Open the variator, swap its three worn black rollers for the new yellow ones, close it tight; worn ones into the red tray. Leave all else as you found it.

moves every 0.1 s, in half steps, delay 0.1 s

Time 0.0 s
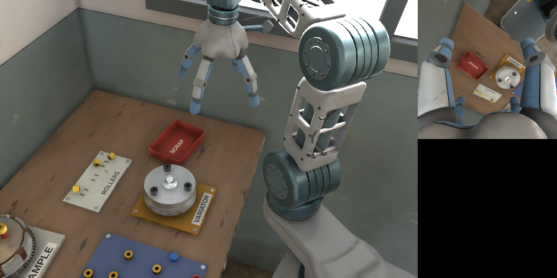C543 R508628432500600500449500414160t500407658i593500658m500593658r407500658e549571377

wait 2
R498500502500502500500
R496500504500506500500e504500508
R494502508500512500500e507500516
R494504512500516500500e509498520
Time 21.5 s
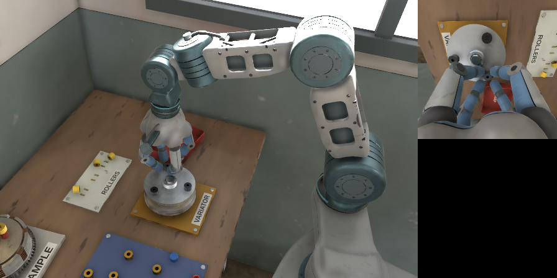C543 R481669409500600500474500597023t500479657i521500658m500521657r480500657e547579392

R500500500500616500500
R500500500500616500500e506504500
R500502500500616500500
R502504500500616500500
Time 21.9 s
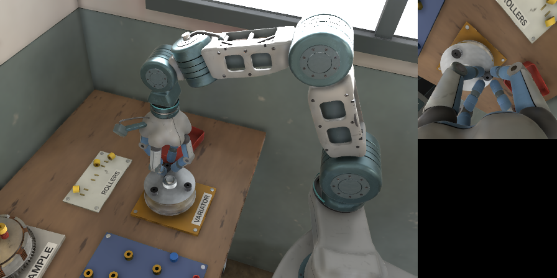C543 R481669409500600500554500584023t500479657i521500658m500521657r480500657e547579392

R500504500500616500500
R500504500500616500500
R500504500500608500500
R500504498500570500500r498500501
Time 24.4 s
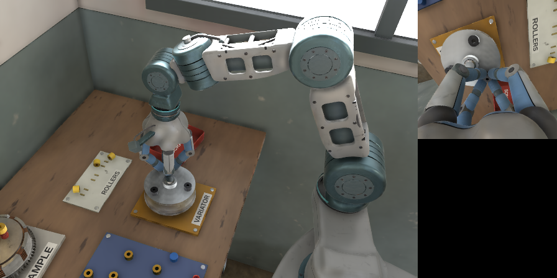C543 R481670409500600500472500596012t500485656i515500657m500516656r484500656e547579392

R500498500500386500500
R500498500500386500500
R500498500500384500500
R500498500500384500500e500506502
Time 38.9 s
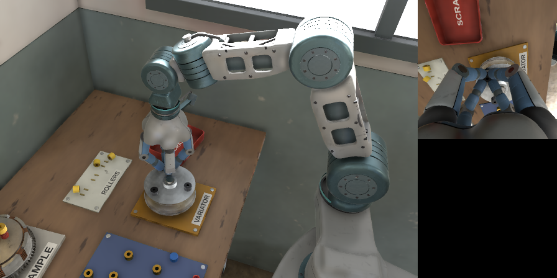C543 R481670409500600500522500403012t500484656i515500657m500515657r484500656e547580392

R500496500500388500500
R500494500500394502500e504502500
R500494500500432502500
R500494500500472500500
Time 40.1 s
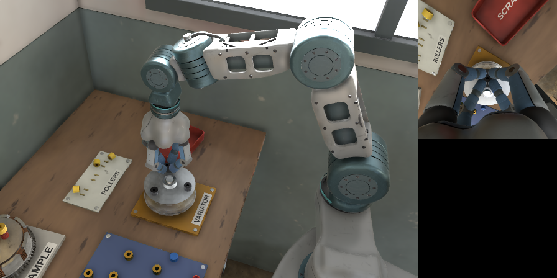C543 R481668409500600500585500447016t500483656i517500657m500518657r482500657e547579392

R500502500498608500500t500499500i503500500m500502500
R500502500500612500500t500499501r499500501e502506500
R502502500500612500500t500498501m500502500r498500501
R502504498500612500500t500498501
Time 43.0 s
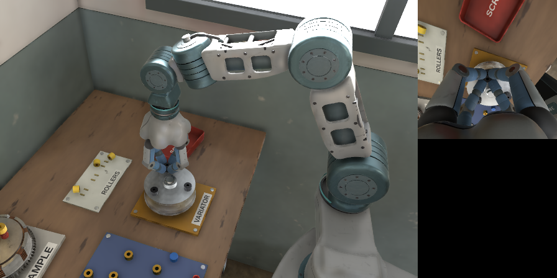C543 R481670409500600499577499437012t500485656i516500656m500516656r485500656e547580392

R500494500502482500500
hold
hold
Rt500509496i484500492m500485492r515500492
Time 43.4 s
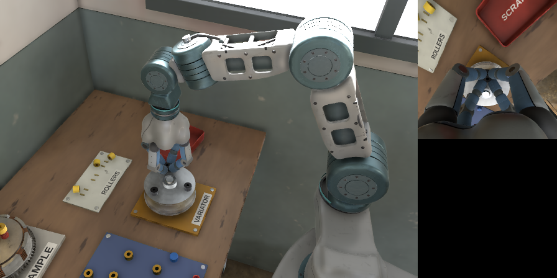C543 R481670409500600500589500455012t500485656i516500656m500516656r485500656e547580392

R500494500500502500500t500503499i494500498m500495498r505500498
R500492500500504500500t500499500i501500500m500501500r499500500
R500492500500512500500t500498500i502500500m500502500r498500500
R500494500500548500500
R500498500500590500500i501500499
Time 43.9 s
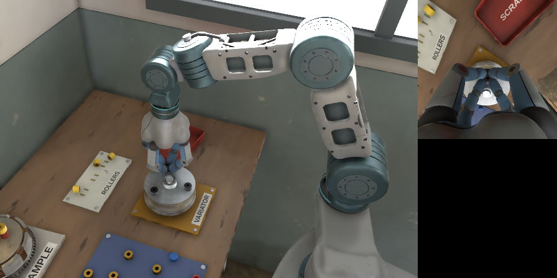C543 R481668409500600500585500448016t500483656i518500657m500518657r483500657e547579392

R500502500500612500500
R502502500500616500500t500499500i501500500m500501500r498500500e504506500
R502502500498616500500i501500500
R502504500498616500500t500499500
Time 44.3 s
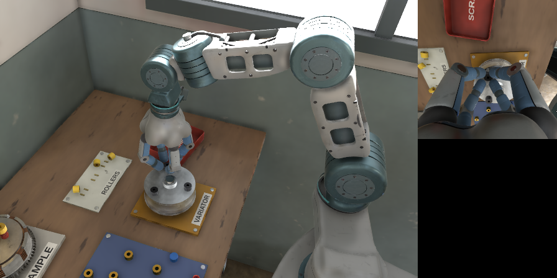C543 R481668409500600500523500403018t500482656i519500656m500519656r482500656e547580392

R500506500500616500500t500498501i502500501m500502501r498500501
R500506498500608500500
R500502500500570500500t500498501i502500501
R500500500
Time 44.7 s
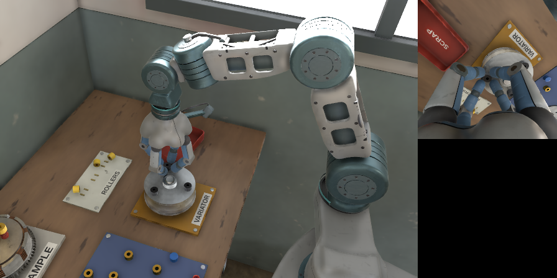C543 R481669409500600500454500411021t500480657i520500657m500520657r480500657e547579392

Rm500501500r499500500
hold
R500500500500500500500
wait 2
R500500500500498500500t500505500i495500500m500495500r505500500
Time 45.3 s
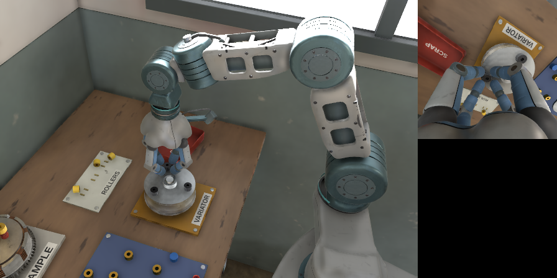C543 R481669409500600500444500417023t500479657i521500657m500521657r479500657e547579392

hold
R500502500500496500500t500505500i495500500
R500502500500490500500t500502499i498500499m500499499r501500499
R500500500500460500500t500507496i490500495m500491495r509500495
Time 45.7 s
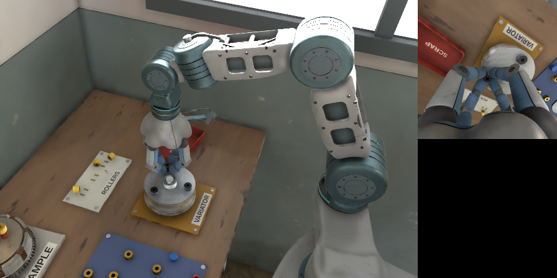C543 R481670409500600500447500415016t500483658i517500658m500517658r482500658e547579392

R500500500500428500500t500512493i482500489m500482490r518500490
R500498500500410500500t500515491i478500486m500478487r522500487
R500496500500406500500t500513492i479500487r520500488
R500496500500404500500t500513493i480500488m500480488
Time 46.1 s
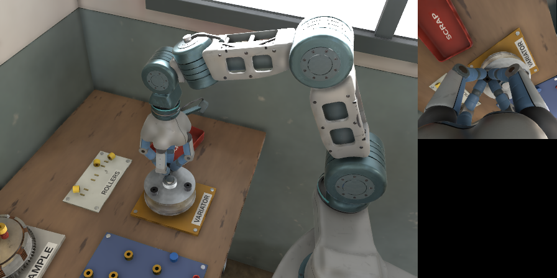C543 R481670409500600500494500400012t500485656i515500656m500516656r484500656e547579392

R500494500500410500500e504506500
R500494500500444500500
R500494498500478500500
hold
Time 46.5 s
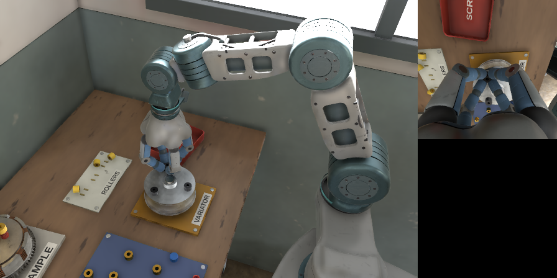C543 R481670409500600500543499410012t500485656i515500656m500516656r484500656e547580392

hold
R500494500502464502500
R500494500500428502500
R500494500500412500500
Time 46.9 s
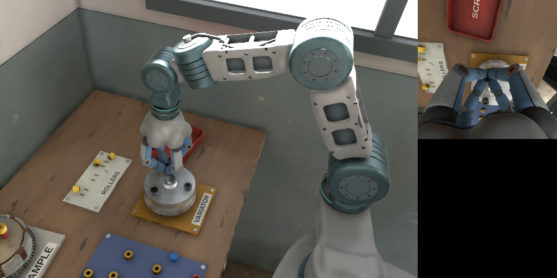C543 R481670409500600500558500419012t500485656i515500656m500516656r484500656e547580392

R500494500500416500500
R500494498500446500500
hold
R500494500500496500500
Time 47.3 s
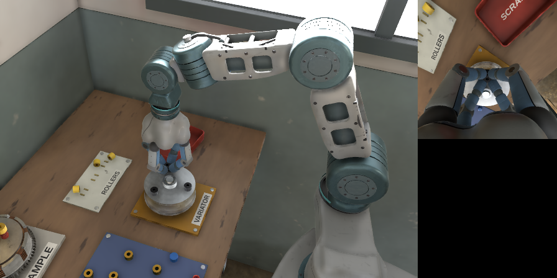C543 R481670409500600500589500455012t500485656i515500656m500516656r484500656e547580392

hold
hold
R500494498500502500500t500507497i490500495m500489495r510500495
R500494498500504500500t500499500i501500500m500499500r501500500
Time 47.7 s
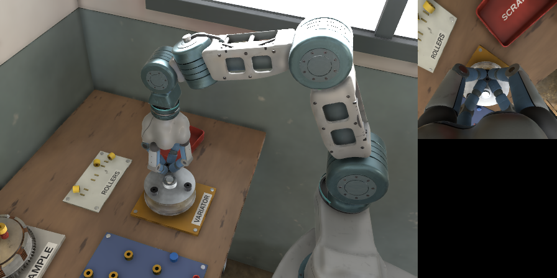C543 R481670409500600500589500455012t500484656i516500656m500516656r484500656e547580392

R500492500t500498500i502500500m500502500r498500500
R500492500500512500500t500498500i502500500m500502500r497500500
R500494500500550500500i501500499m500501499r498500499
R500500500500590500500t500499500r499500500
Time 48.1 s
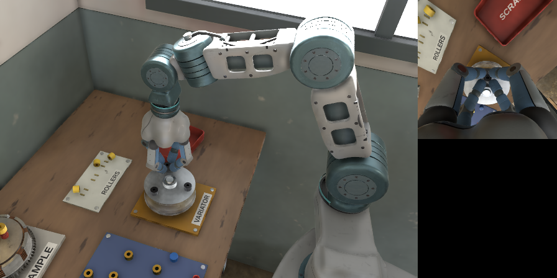C543 R481668409500600500585500448017t500482657i518500657m500518657r482500656e547580392

R502502500500610500500t500499500i501500500m500501500
R502502500500614500500t500498501i502500501m500502501r499500501e504504500
R500502500500616500500t500498501i502500501r498500501
R500504500500616500500i502500501m500502501
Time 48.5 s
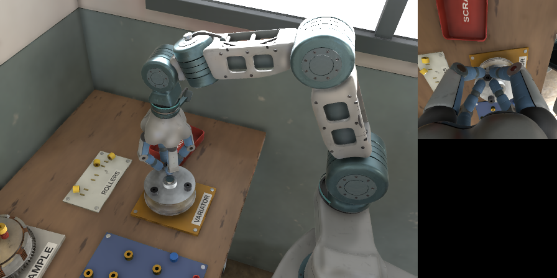C543 R481668409500600500524500403019t500481657i519500657m500519657r481500657e547579392

R500506500500616500500t500499500
R502504500500608498500t500499500
R500502500500570500500i501500500m500501500
R500500500500528500500
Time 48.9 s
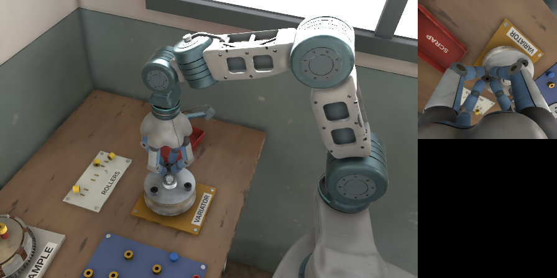C543 R481669409500600500446500416022t500479657i521500657m500520657r480500657e547579392

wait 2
Rr499500500
R500502500t500505500i495500500m500495500r504500500
R500502500500498500500
R500502500500496500500t500505500r505500500
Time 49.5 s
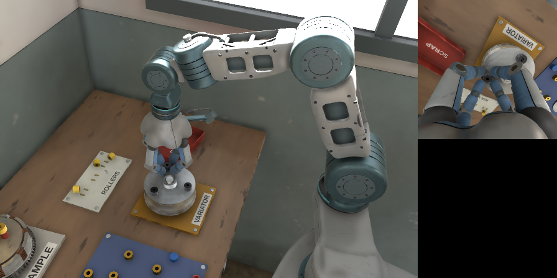C543 R481670409500600500444500417019t500481658i519500657m500519657r481500657e547579392

R500502500500496500500t500501499i499500499m500499499r501500499
R500500500500472500500t500506496i491500495m500491495r509500495
R500500500500430500500t500511493i483500490m500482490r517500490
R500498500500398500500t500514492i479500487m500478487r522500487
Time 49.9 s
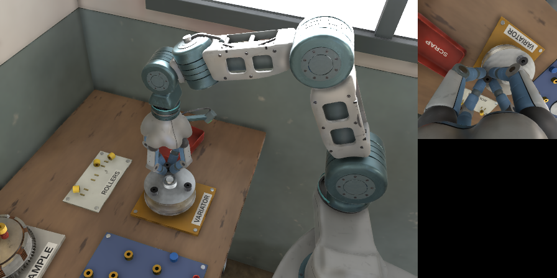C543 R481670409500600500452500413015t500483657i517500657m500517657r483500657e547579392

R500496500500386500500i480500488e504504500
R500496500500384500500i481500489
R500494500500384500500r520500489
R500494498500410500500
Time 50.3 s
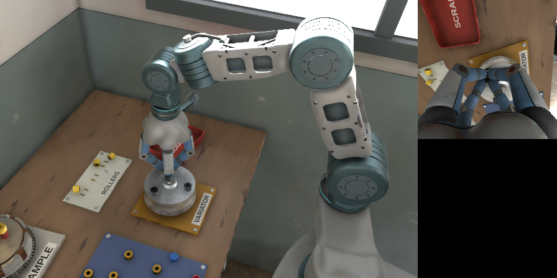C543 R481670409500600500526500404012t500485656i515500656m500516656r484500656e547580392

R500494498500454500500
hold
hold
hold
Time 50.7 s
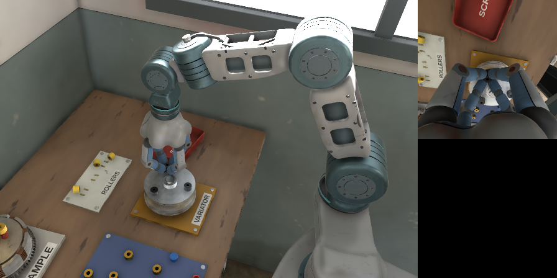C543 R481670409500600500563500422012t500485656i515500656m500516656r484500656e547580392

R500494500500476500500
R500494500500452500500
R500494500500442500500
R500494500500446502500
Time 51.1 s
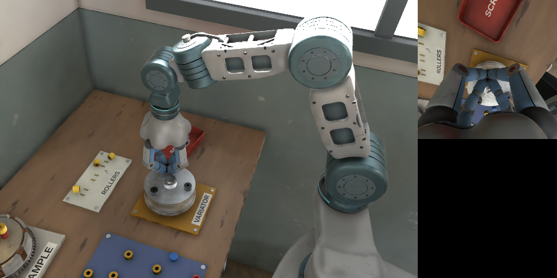C543 R481670409501600500575499433012t500485656i515500656m500516656r484500656e546580392

R500494500500464502500
hold
hold
hold
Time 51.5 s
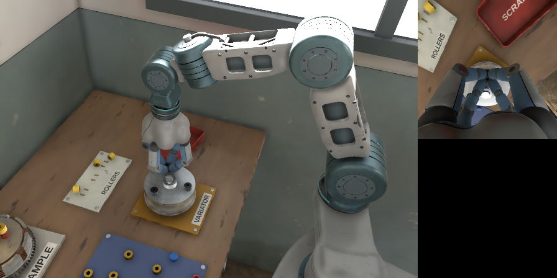C543 R481670409500600500590500456012t500485656i515500656m500516656r484500656e547579392

R500494500502502500500t500506497i490500495m500489494r511500494
Rt500501500i501500500m500501500r501500500
R500492500500504500500t500498500i502500500m500502500r498500500
R502492500500512500500t500498500i502500500m500502500r498500500
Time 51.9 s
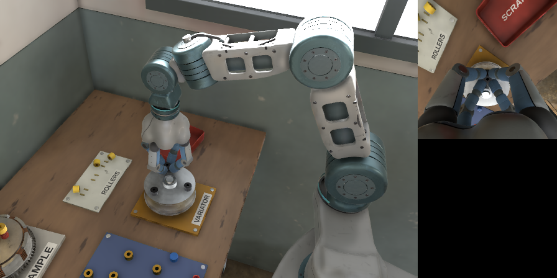C543 R481669409500600500589500455015t500484656i517500656m500518657r483500657e547579392

R502494500500550500500
R502500498500590500500e502506500
R500502500500612500500t500499500i501500500m500501500r499500500
R502502500500616500500t500498500i502500500r498500500
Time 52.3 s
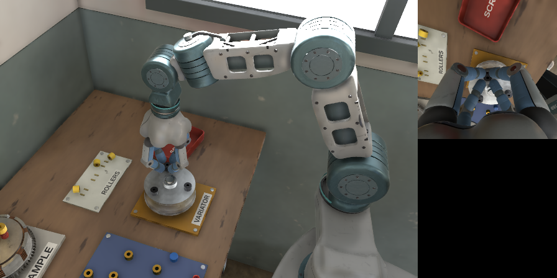C543 R481668409500600500553501415018t500482656i518500656m500519657r481500657e547580392

R498502498498616500500t500498501i502500501m500502501
R498504498498616500500t500498501
R500504500500616500500i501500501r499500501
R500504500500608500500t500499500i501500500
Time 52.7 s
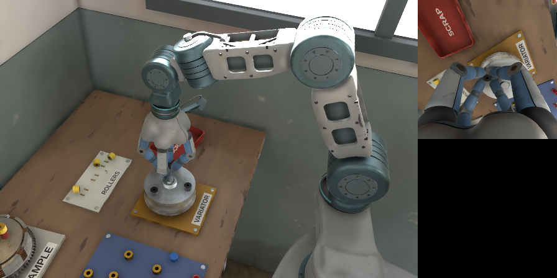C543 R481669409500600500472500404022t500480657i520500657m500520657r480500657e547579392

R500502500500570500500i501500500r499500501
Rt500499500
hold
hold
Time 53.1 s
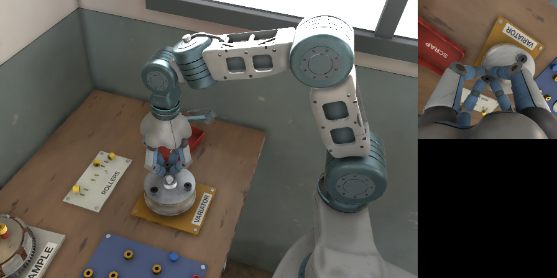C543 R481669409500600500444500417023t500479657i521500657m500521658r479500658e547579392

Rt500504500i496500500m500495500r505500500
R500502500500498500500
R500502500500496500500t500504500i496500500m500495500r506500500
R500502500500490500500m500499499r501500499
R500500500500456500500t500505497i492500496m500491495r509500495e504506500
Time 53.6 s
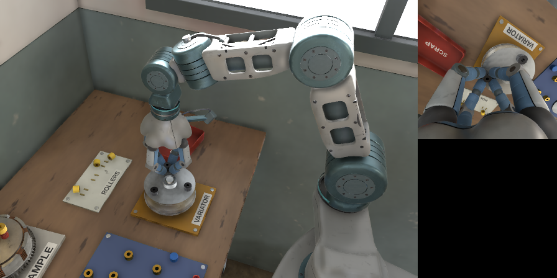C543 R481670409500600500446500416016t500482657i518500657m500517658r483500658e547579392

R500500500500420500500t500510494i484500491m500483490r517500490
R502498500500402500500t500514492i478500487m500477487r523500487
R500496500500400500500
R500496500500398500500m500479488r521500488
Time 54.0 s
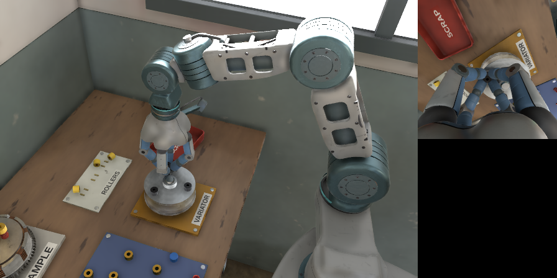C543 R481670409500600500499500400012t500484656i516500656m500515656r485500656e547580392

R500498500500398500500
R500498500500398500500
R500498500500404500500
R500500500500438500500
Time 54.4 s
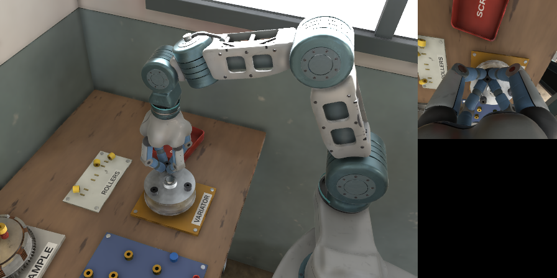C543 R481669409500600500566500425012t500484656i516500656m500515656r485500656e547579392

hold
hold
hold
R500486500502504500500
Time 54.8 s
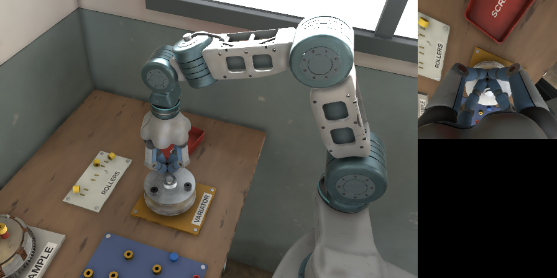C543 R481669409500600500578500438012t500484656i516500656m500515656r485500656e547579392

R504472498502514500500
R512458486500544500500
R527454475500574500500e538492487
R541464461500592500500
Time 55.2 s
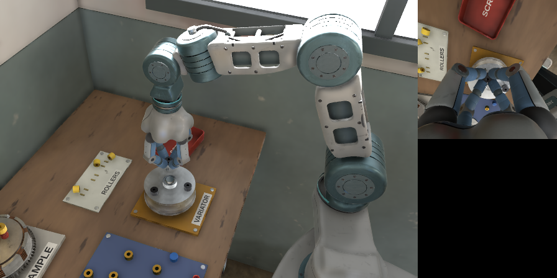C543 R483663407500600500564500423012t500484656i516500656m500515656r485500656e549578391

R556482450500600500500
R558504444498604500500
R558518444498606500500
R558530446498604500500
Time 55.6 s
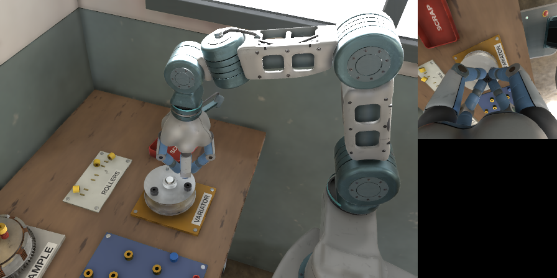C543 R494661397499600501497501400012t500484656i516500656m500515656r485500656e561575386

R554538450498604498500
R550548454498604498500
R545556459498606500500
R537564465498606500500
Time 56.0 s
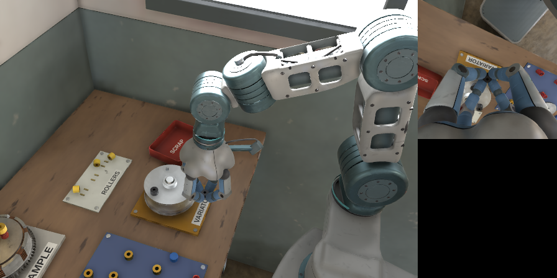C543 R505669387500600500430500429012t500484656i516500656m500515656r485500656e569573383

R529568473498602500500e494510486
R519566483500588500500
R512556490500572500500
R504540496498542500500
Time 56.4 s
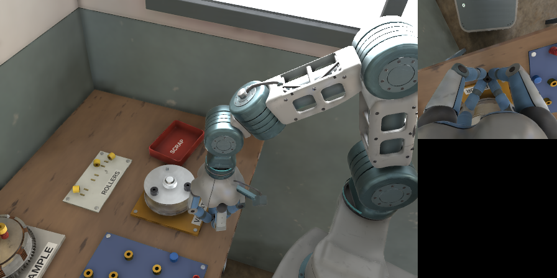C543 R510683382500600501401500489012t500484656i516500656m500515656r485500656e569575380

R500526500498516500500
hold
hold
hold
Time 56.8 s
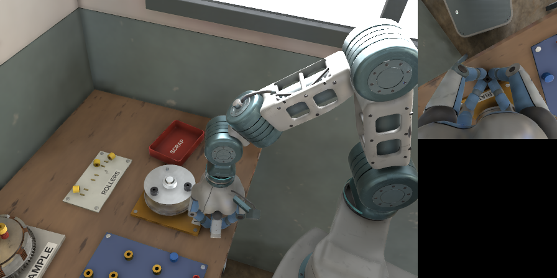C543 R511688382500600500400500502012t500484656i516500656m500515656r485500656e566576380

Rt500509495i484500491m500484491r515500491
Rt500503498i494500497m500494497r505500497
Rt500499500i501500500m500501500r499500500
Rt500497500i503500500m500503500r497500500
Rt500497500i504500500m500504500r497500500
R500502500
